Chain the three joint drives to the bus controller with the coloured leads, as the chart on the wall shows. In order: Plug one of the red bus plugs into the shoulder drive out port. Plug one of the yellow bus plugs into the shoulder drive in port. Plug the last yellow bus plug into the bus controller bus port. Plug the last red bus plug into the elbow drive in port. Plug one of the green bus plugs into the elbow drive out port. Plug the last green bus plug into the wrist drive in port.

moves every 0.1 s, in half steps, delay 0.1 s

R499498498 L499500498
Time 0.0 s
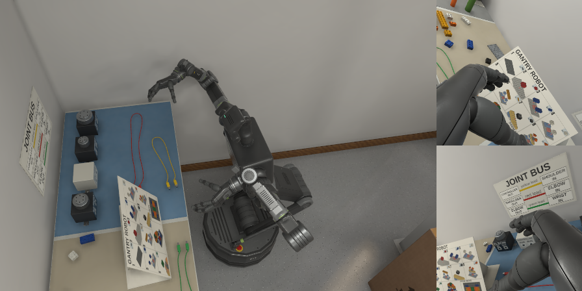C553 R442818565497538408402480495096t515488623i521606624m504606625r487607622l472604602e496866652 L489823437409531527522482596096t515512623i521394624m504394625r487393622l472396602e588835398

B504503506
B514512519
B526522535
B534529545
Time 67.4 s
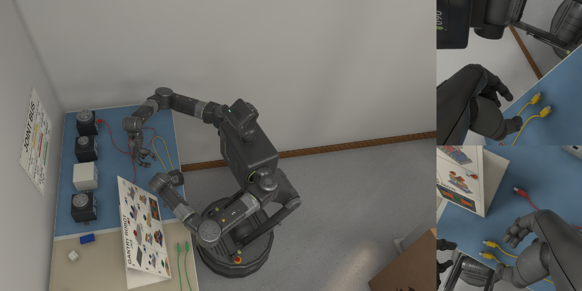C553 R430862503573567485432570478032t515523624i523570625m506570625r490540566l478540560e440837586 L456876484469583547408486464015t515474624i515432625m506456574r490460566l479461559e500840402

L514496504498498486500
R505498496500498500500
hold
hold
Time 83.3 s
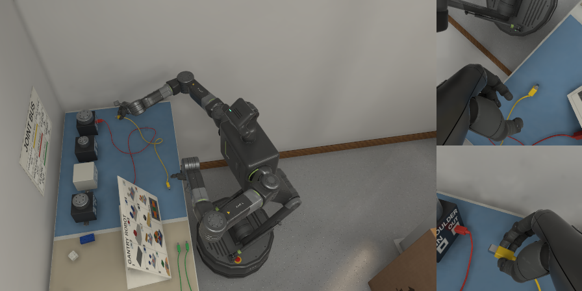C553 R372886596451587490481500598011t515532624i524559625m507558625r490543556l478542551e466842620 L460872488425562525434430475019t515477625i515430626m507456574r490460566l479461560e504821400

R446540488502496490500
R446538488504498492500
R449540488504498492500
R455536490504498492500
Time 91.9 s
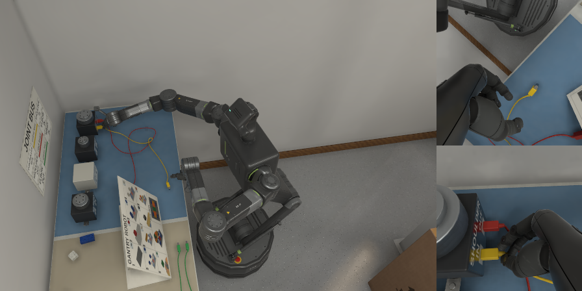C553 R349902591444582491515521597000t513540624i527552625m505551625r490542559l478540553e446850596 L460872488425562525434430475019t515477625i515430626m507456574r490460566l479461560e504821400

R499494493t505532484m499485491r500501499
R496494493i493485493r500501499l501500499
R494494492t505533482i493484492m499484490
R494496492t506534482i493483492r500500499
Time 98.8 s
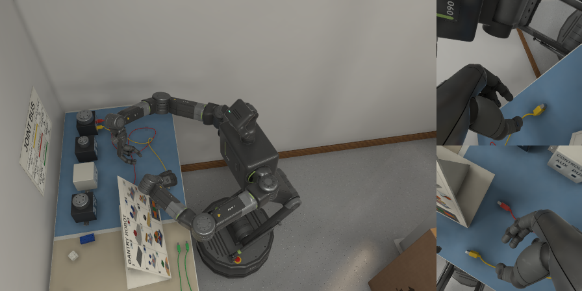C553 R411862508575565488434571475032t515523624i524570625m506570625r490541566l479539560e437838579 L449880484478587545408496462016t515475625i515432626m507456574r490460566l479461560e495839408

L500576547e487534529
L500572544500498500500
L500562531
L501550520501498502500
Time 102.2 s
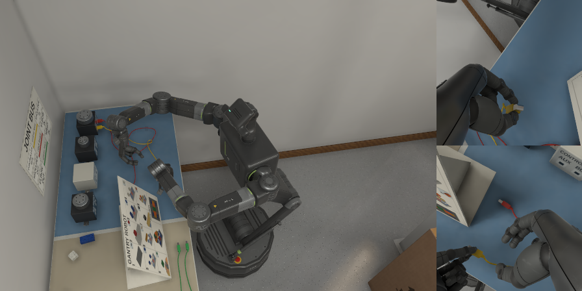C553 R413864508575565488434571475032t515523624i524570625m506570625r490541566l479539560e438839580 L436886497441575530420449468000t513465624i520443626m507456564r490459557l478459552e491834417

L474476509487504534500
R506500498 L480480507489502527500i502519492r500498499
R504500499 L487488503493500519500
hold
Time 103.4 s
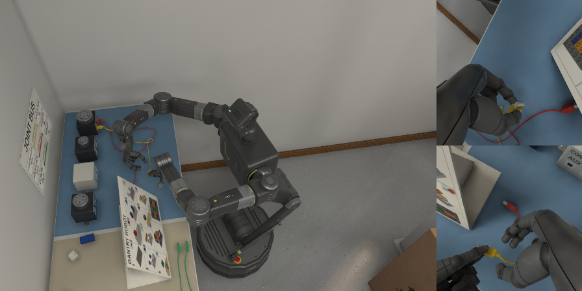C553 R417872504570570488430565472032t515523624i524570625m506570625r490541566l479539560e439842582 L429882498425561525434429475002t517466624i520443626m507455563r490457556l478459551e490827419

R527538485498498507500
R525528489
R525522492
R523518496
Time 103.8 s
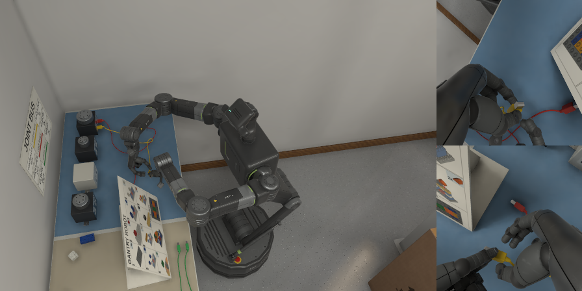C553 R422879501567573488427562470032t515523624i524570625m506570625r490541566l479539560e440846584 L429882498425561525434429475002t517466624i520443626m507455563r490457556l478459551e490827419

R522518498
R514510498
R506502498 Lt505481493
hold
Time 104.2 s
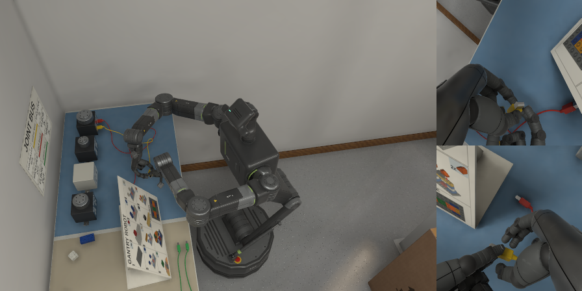C553 R425883501567573488427562470032t515523624i524570625m506570625r490541566l479539560e441848586 L429882498425561525434429475002t517466624i520443626m507455563r490457556l478459551e490827419

hold
hold
hold
hold
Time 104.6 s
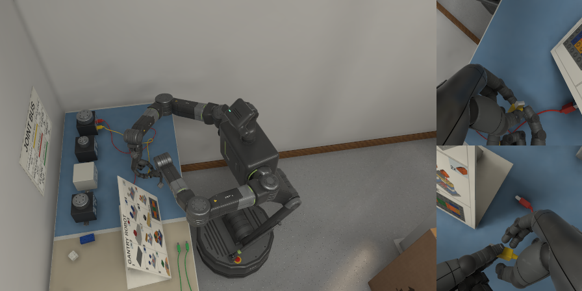C553 R425883501567573488427562470032t515523624i524570625m506570625r490541566l479539560e440848585 L429882498425561525434429475002t519466624i520443626m507455563r490457556l478459551e490827419

R503498497496498498500t500504500i500494500m500495500
R502500496493494495500
R500500497493496495500i499494500m500495500
Rt500503500i499494500m500495500
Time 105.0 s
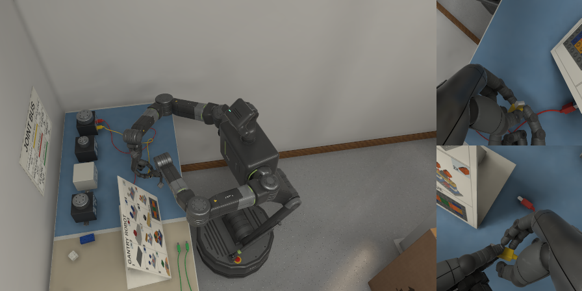C553 R425883500569571488429563467024t515526624i524565626m506566625r490541566l479539560e441849586 L429882498425561525434429475002t519466624i520443626m507455563r490457556l478459551e490827419

Rt500503500i500494500m500495500
Rt500503500i500494500m500495500
Rt500504500i500494500m500495500
Ri500499499m500495500
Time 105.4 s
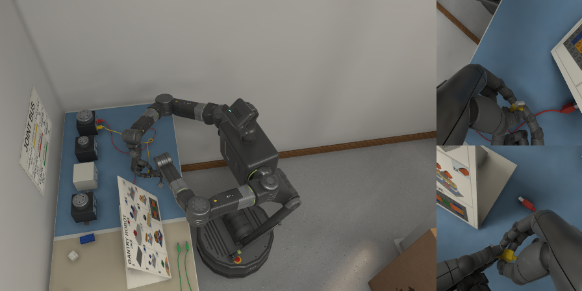C553 R425883500569571487430563466016t515529624i524560626m506560625r490541566l479539560e441849586 L429882498425561525434429475002t519466624i520443626m507455563r490457556l478459551e490827419

Rt500504500m500495500
Rt500503499i499495498m500499499
Rt500508498i499492499m499497498r500500498l500500498
Rt501513496i498490497m499495496r500500497l501500497
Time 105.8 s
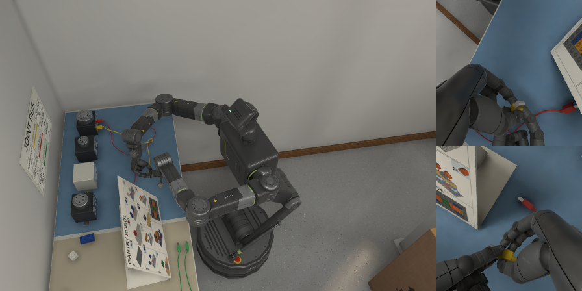C553 R424883500569571487430563466013t515531624i524559625m507558626r490541566l479539560e441849586 L429882498425561525434429475002t519466624i520443626m507455563r490457556l478459551e490827419

Rm499494497
Rt501513496i498490497m500493497r500500497l501501497
Rr500500497
Rl500500498
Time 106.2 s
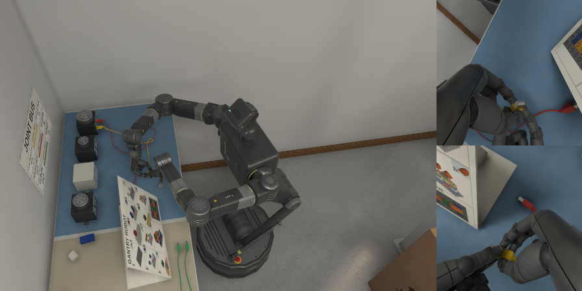C553 R424883500569571487430563466011t515532624i524558626m506558625r490540562l479539556e441849586 L429882498425561525434429475002t519466624i520443626m507455563r490457556l478459551e490827419

Rr500500497l500500498 Lt502485495i499516493
L502496499t500495498i499505498
Rr500501497l500501498 Lt500501500i501500500
Li502499500
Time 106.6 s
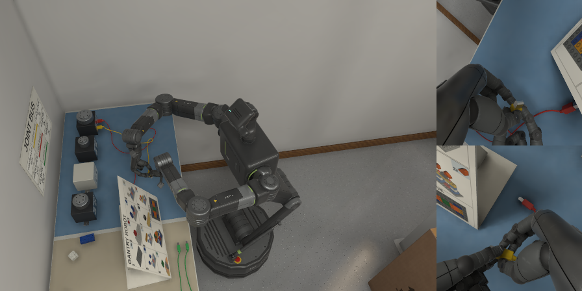C553 R424883500569571487430563466011t515531624i524557626m506558625r490540559l479540554e441849586 L429882498425561525434429475003t519466624i518441626m507455563r490457556l478459551e490827419

Lt501502500i501499500
Rr500501498l500501498 Lt500503500i500498500
Lt500506500i500495500m500500502r500501501l500501501
L504498499t498508500i499490499m500501505r500501502l500501504
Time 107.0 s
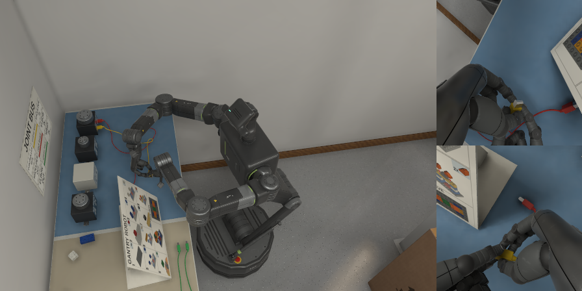C553 R425883500569571487430563466011t515531624i524557626m506558625r490542557l478541552e441849586 L429882498425561525434429475007t519469624i520438626m507455563r490457556l478459551e490826419

Rt502514496r499501499l500501499 Lt497507500i496491499m500502507r500502506l500501503
Lt497504500i497495500m500501508r500501504l501501506
Li497499500r500503504
Lm500500504r500501505l501501504
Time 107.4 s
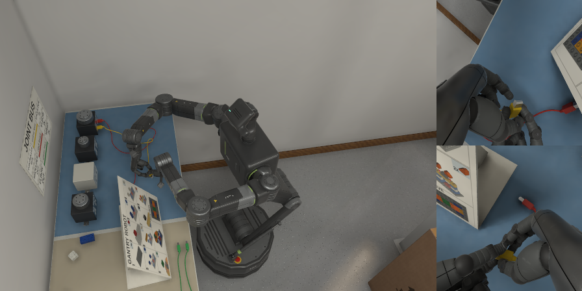C553 R425883500569571487430563466011t515531624i524557626m506558625r490542556l478542551e441849586 L429882498425561525434429475018t516476624i516430625m507457571r490459561l478460556e490826419

Lt499500500l500500502
L504496499l500500501
Lr500500502
L506496498r500500501
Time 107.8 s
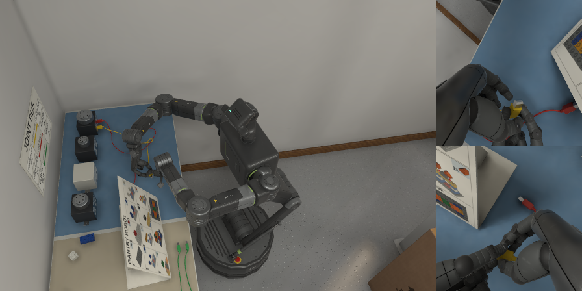C553 R425883500569571487430563466011t515531624i524557626m506558625r490543556l478542551e441849586 L429881498425561525434429475018t515476624i516430625m507457574r490460565l478461559e490826419

R501496502 L506494498
R497494513501508504500 L507494496
R493492526502516509500 L507492496
R491488542505526512500 L510492497
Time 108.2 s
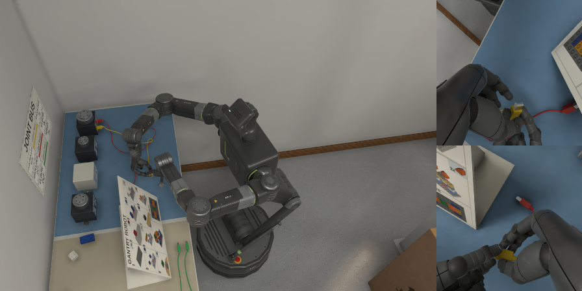C553 R424882502568572485428562469011t515531624i524557626m506558625r490543556l478542551e441849587 L430881498425561525434429475018t515476624i516430625m507457574r490460566l478461559e490826419

R487486553504532515500 L509492498
R483484558504536515500t503514496r500501500 L510492497
R483484558504538515500 L510492497
R482484557504538515500 L510492497
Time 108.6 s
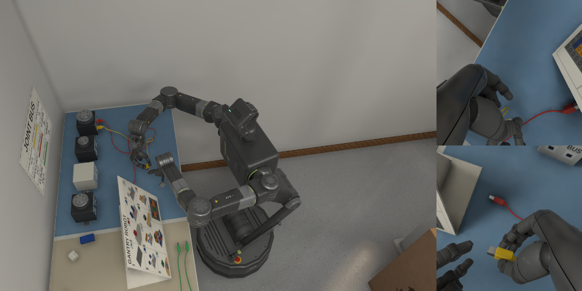C553 R420881512556578473417555488011t515531624i524557626m506558625r490543556l478542551e446846597 L431880498425561525434429475018t515476624i516430625m507457574r490460566l478461559e491825418

R484484555506538516500 L510492497
R484484555506536516500 L510492497
R485484557506536516500 L512490495
R485486557506536516500 L512490495
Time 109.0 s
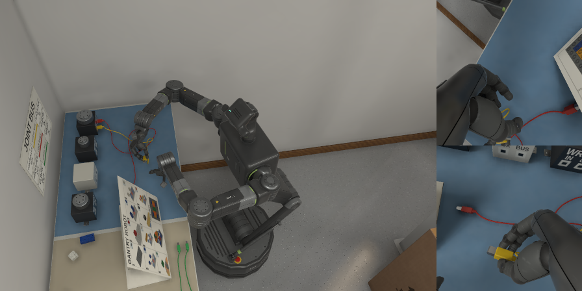C553 R416878523539584463412546512011t515531624i524557626m506557625r490543556l478542551e452844606 L433879497425561525434429475018t515476624i516430625m507457574r490460566l478461559e492824417

R485486557506538516500 L512490495
R484484555506538516500 L512490495
R485484554506536516500 L512490495
R485486554506536516500 L512490495
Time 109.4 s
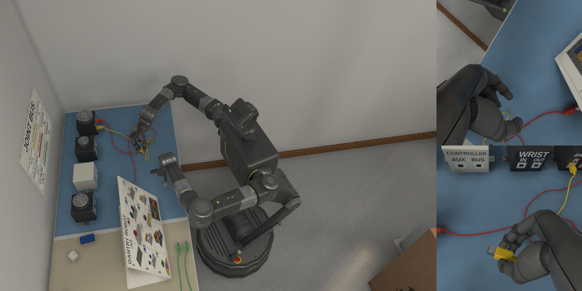C553 R411876534519589459414535536011t515531624i524557626m506557625r490543556l478542551e458841613 L435877496425561525434429475018t515476624i516430625m507457574r490460566l478461559e492823415

R485486554504536517500 L512492495
R484486555504538517500 L512492495
R485486554504538515500 L512490495
R484486553504536515500 L510490497
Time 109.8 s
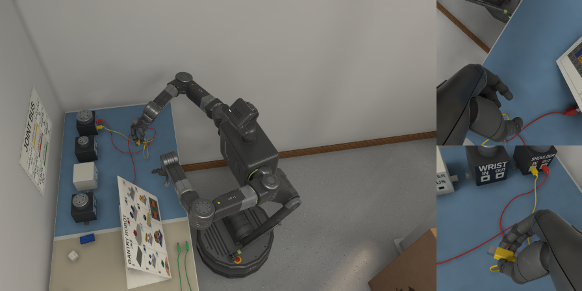C553 R407873545498591459422525558011t515531624i524557626m506557625r490543556l478542551e463840618 L437876496425561525434429475018t515476624i516430625m507457574r490460566l478461559e493823414

R484486553506536516500 L510492497
R484486553506536516500 L510492497
R484486553506538516500t504514496m499495498 L510492497
R485486551506538516500 L507492496
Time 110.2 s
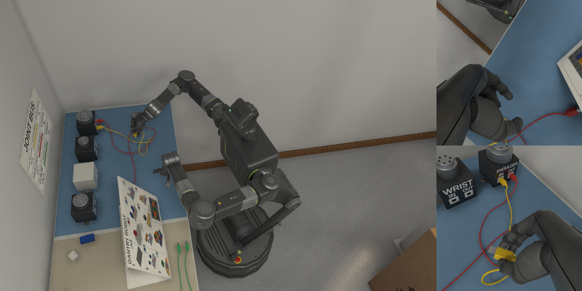C553 R403871556479591465437515576011t515531624i524557626m506557625r490543556l478542551e467839621 L438874495425561525434429475018t515476624i516430625m507457574r490460566l478461559e494822413

R485486551506538516500 L507494496
R484486553506536516500 L507494496
R483486551506536516500 L509494498
R484488550504536515500 L506494498
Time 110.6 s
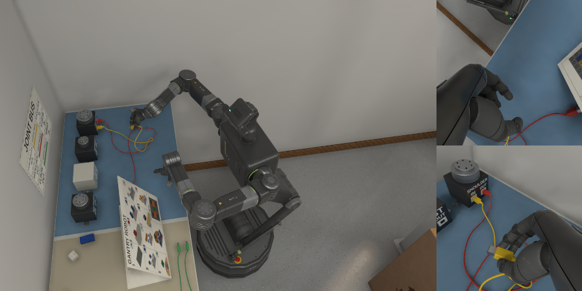C553 R398869567462589475457506590011t516531624i524557626m506557625r490543556l478542551e468839622 L439873495425561525434429475018t515476624i516430625m507457574r490460566l478461559e495821412

R484488547504536515500 L506494498
R486490540503530513500 L506496498
R490492529503522510500t502515495 L506496498
R496494517502514506500
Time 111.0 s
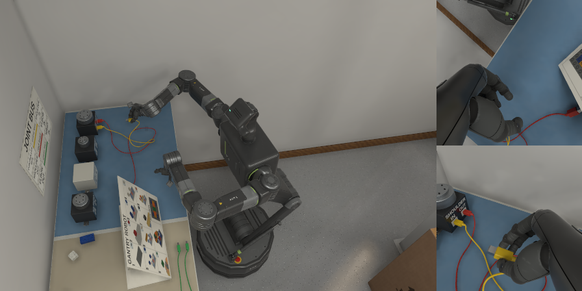C553 R395867577449585487478502598011t516531624i524557626m506557625r490543556l478542551e468839622 L440873495425561525434429475018t515476624i516430625m507457574r490460566l478461559e495821412

hold
hold
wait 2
B501502500
B503509500
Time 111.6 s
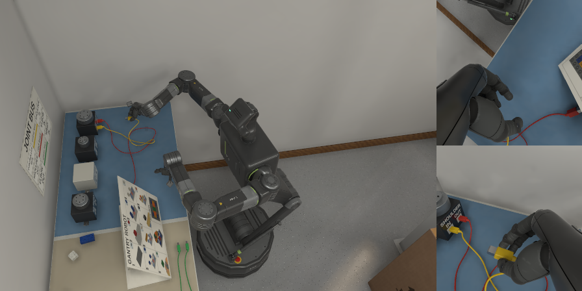C553 R394867578447585490482500598011t515531624i524557626m506557625r490543556l478542551e467840621 L440873494425561525434429475018t515476624i516430625m507457574r490460566l478461559e495820412

B507520500
B511531500
B515541500
B518549500
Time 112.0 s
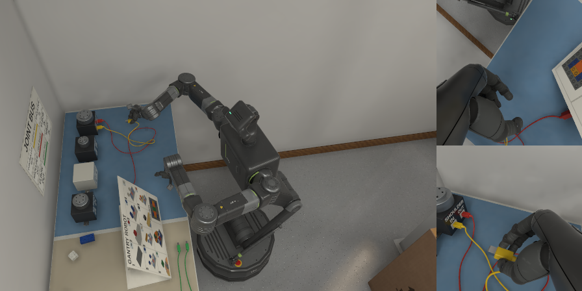C553 R395867571447584490482501598011t515531624i524557626m506557625r490543556l478542551e468840613 L441872488425561525434429475018t515476624i516430625m507457574r490460566l478461559e496820403

B521555499
B522560499
B523562500
B524565500
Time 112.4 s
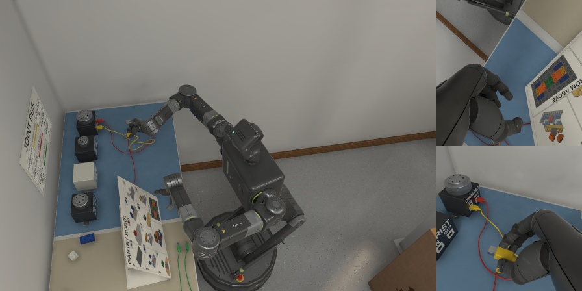C553 R397866546447584490482500598011t515531624i524557626m506557625r490543556l478542551e470840589 L443873463425561525434429475018t515476624i516430625m507457574r490460566l478461559e498820380

B523563500
B522562500
B521557500
B519551499
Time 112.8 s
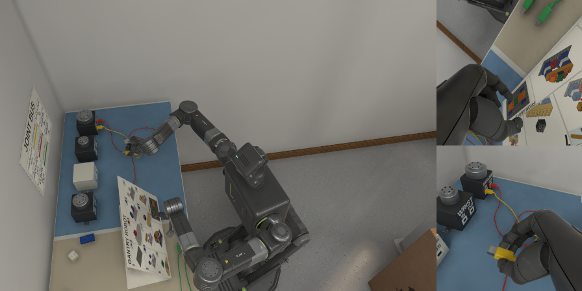C553 R399866518447585490482500598011t515531624i524557626m506557625r490543556l478542551e472840561 L445873434425561525434429475018t515476624i516430625m507457574r490460566l478461559e500820352

B515541499
B512534500
Rt502514496i498490496 B509523500
B505512500
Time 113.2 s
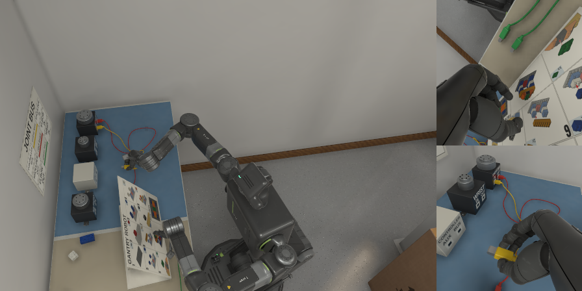C553 R401867498447585491482500598011t515531624i524557626m506557625r490543556l478542551e475839542 L447873414425561526434429475018t515476624i516430625m507457574r490460566l478461559e502820332

hold
hold
hold
hold
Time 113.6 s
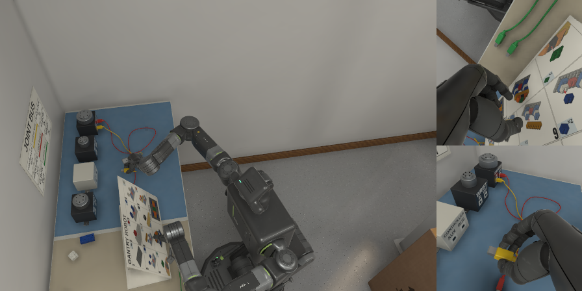C553 R401867495447585490482500598011t515531624i524556626m506557625r490543556l478542551e475839538 L447873412425561526434429475018t515476624i516430625m507457574r490460566l478461559e502820329

hold
hold
hold
hold
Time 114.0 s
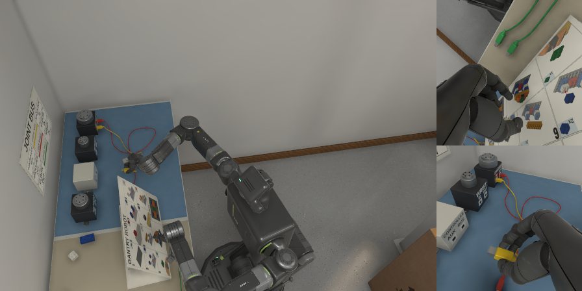C553 R401867495447585490482500598011t515531624i524556626m506557625r490543556l478542551e474840538 L447873411425561526434429475018t515476624i516430625m507457574r490460566l478461559e502820328

hold
hold
hold
R496508517
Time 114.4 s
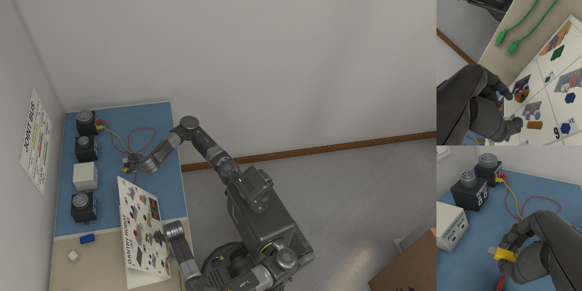C553 R401867496448585490482500598011t515531624i524556626m506557625r490543556l478542551e475840538 L447873412425561525434429475018t515476624i516430625m507457574r490460566l478461559e502820329

R487520537
R479532562
R475540576
R473544580
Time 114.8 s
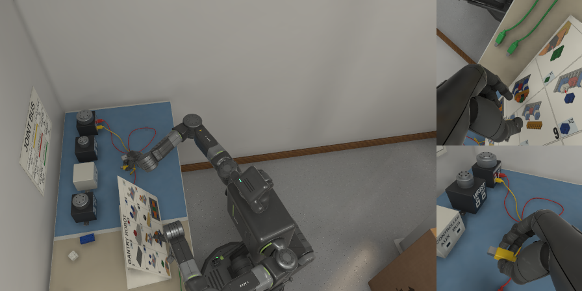C553 R398872504448585490482500598011t515531624i524556626m506557625r490543556l478542551e478839541 L447873412425561526434429475018t515476624i516430625m507457574r490460566l478461559e502820329

R475542576
R479534562
R484524547
R492510525
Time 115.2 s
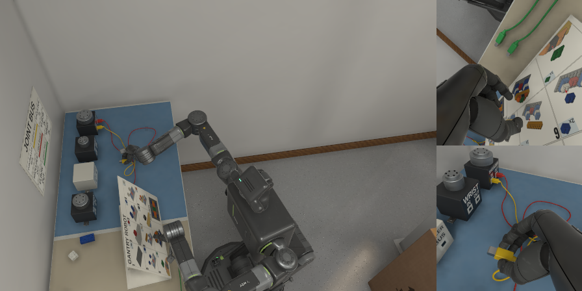C553 R393880518448585490482500598011t515531624i524556626m506557625r490543556l478542551e485837545 L447873412425561525434429475018t515476624i516430625m507457574r490460566l478461559e502820328

R498502510
hold
hold
hold
R486510496502500496500
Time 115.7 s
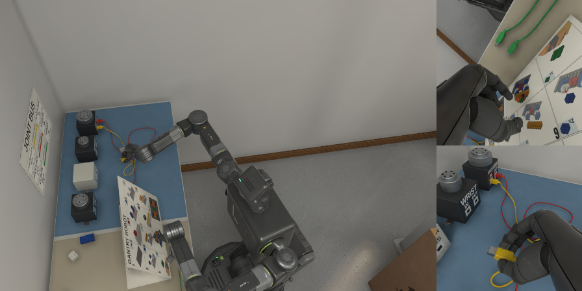C553 R392881521447585490482500598011t515531624i524556626m506557625r490543556l478542551e486836545 L447873412425561526434429475018t515476624i516430625m507457574r490460566l478461559e502820328

R470524492502500493500
R454536489502502490500
R449540488502504490500
R446542488504504489500
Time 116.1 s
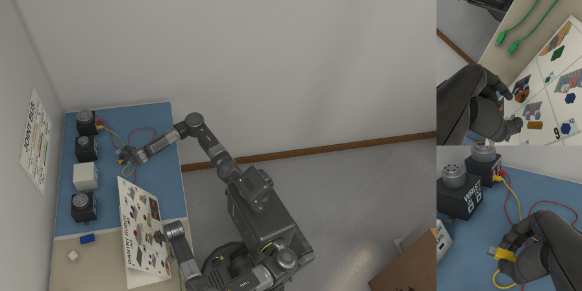C553 R387886520451587491483500598011t515531624i524556626m506557625r490543556l478542551e480840542 L447873412425561525434429475018t515476624i516430625m507457574r490460566l478461559e502820328

R446542488505502491500t504515496i498491497m500496498
R446540488504502492500
R447540487502504490500
R454534489502504490500
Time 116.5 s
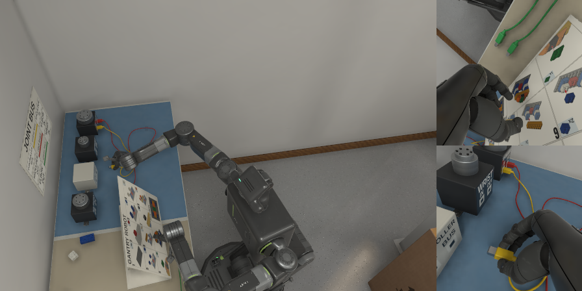C553 R376895518457590494484499599011t515531624i524557626m506558625r490543556l478542551e469846533 L447873412425561525434429475018t515476624i516430625m507457574r490460566l478461559e502820328

R464528491502502493500
R481514495
hold
hold
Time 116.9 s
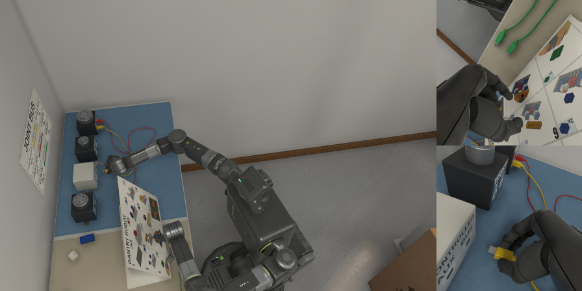C553 R368901516463593495486499599011t515531624i524557626m506558625r490543556l478542551e462850525 L447873411425561525434429475018t515476624i516430625m507457574r490460566l478461559e502820328

hold
hold
R485496497
R469496494503502500500e477502470
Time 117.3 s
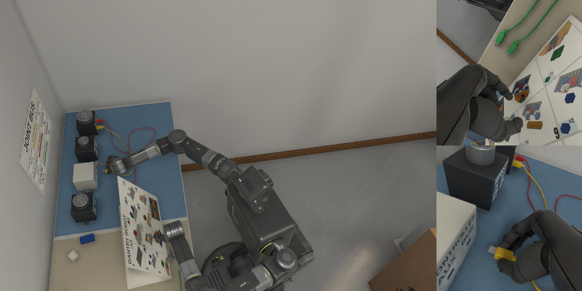C553 R368901516462592496486499599011t515531624i524557626m506558625r490543556l478542551e462850525 L447873412425561525434429475018t515476624i516430625m507457574r490460566l478461559e502820328

R465496493e473498465
R474494493e480500473
R482494497
R487496497
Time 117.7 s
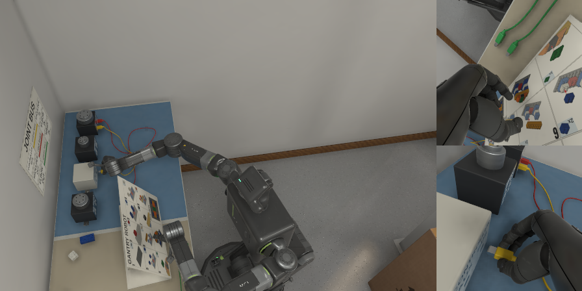C553 R362901515462593497487498599011t515531624i524557626m506558625r490543556l478542551e457850519 L447873411425561525434429475018t515476624i516430625m507457574r490460566l478461559e502820328

R490496498
R492496496
R495496497
hold
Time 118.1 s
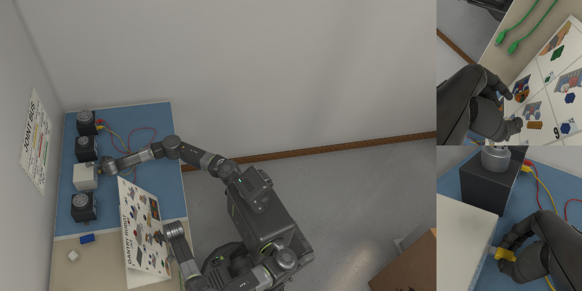C553 R359901515462593497487498599011t515531624i524557626m506558625r490543556l478542551e456851517 L447873412425561526434429475018t515476624i516430625m507457574r490460566l478461559e502820328

hold
hold
R510496499
R524496504
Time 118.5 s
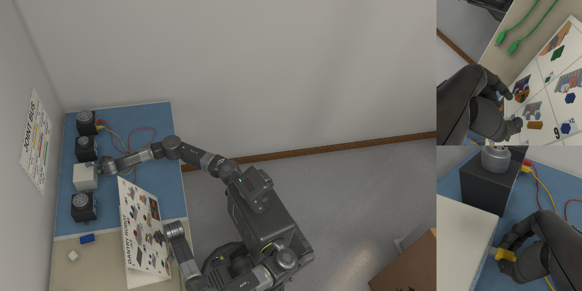C553 R359901515462593497487498599011t514531624i524556626m506558625r490543556l478542551e456851516 L447873412425561526434429475018t515476624i516430625m507457574r490460566l478461559e502821329

R534496506
R535496507500502500500
R525496505
hold
